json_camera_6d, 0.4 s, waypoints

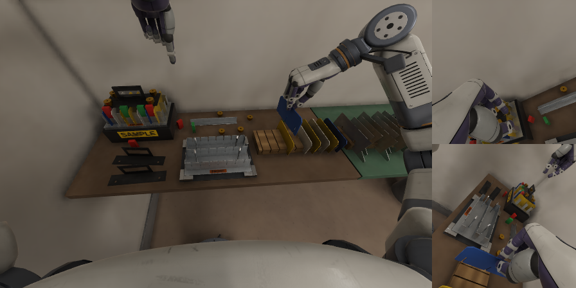R 233 -117 446, -7 61 79, -100 -9 -3, 0, tips 15 40 124, 17 52 126, 6 44 66, -9 40 58, -21 40 53. L -114 -230 373, 0 62 79, 23 76 -60, 4, tips 15 -33 125, 15 -61 125, 6 -44 74, -10 -40 66, -21 -39 60. Base. Head -4 52. Camera 478, 0 -62 -78
{"right": {"position": [0.233, -0.117, 0.446], "rotation": [-0.055, 0.786, -0.615, -0.996, -0.089, -0.025], "gripper": 0.000, "thumb": [0.015, 0.040, 0.124], "index": [0.017, 0.052, 0.126], "middle": [0.006, 0.044, 0.066], "ring": [-0.009, 0.040, 0.058], "little": [-0.021, 0.040, 0.053]}, "left": {"position": [-0.114, -0.230, 0.373], "rotation": [0.972, -0.186, 0.141, 0.233, 0.763, -0.603], "gripper": 0.004, "thumb": [0.015, -0.033, 0.125], "index": [0.015, -0.061, 0.125], "middle": [0.006, -0.044, 0.074], "ring": [-0.010, -0.040, 0.066], "little": [-0.021, -0.039, 0.060]}, "base": [0.000, 0.000, 0.000], "head": [-0.065, 0.899]}

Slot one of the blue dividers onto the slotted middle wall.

{"right": {"position": [0.122, -0.100, 0.432], "rotation": [-0.055, 0.785, -0.617, -0.995, -0.092, -0.029], "gripper": 0.000, "thumb": [0.017, 0.051, 0.120], "index": [0.018, 0.040, 0.121], "middle": [0.006, 0.045, 0.063], "ring": [-0.010, 0.042, 0.057], "little": [-0.021, 0.041, 0.051]}, "left": {"position": [-0.114, -0.230, 0.373], "rotation": [0.972, -0.186, 0.141, 0.233, 0.763, -0.603], "gripper": 0.004, "thumb": [0.015, -0.033, 0.125], "index": [0.015, -0.061, 0.126], "middle": [0.006, -0.043, 0.074], "ring": [-0.010, -0.040, 0.066], "little": [-0.021, -0.039, 0.060]}, "base": [0.000, 0.000, 0.000], "head": [-0.065, 0.899]}
